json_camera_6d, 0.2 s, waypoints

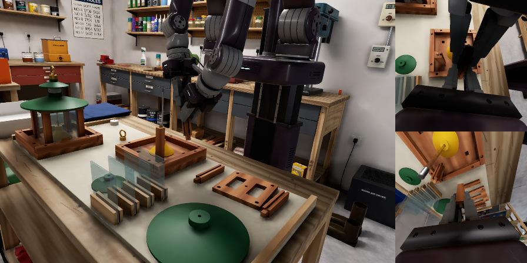R -41 -89 762, 12 99 6, 80 -13 58, 19. L -30 -48 756, -44 53 73, 81 -13 58, 19. Base. Camera 1175, 7 -95 -31
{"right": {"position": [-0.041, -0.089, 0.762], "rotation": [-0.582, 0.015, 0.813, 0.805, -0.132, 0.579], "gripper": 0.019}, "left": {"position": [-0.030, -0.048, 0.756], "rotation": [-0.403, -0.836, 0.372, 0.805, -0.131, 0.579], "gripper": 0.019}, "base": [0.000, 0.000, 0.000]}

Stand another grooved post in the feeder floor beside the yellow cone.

{"right": {"position": [-0.041, -0.090, 0.761], "rotation": [-0.583, 0.017, 0.813, 0.805, -0.126, 0.580], "gripper": 0.000}, "left": {"position": [-0.030, -0.048, 0.756], "rotation": [-0.400, -0.835, 0.378, 0.806, -0.124, 0.579], "gripper": 0.041}, "base": [0.000, 0.000, 0.000]}
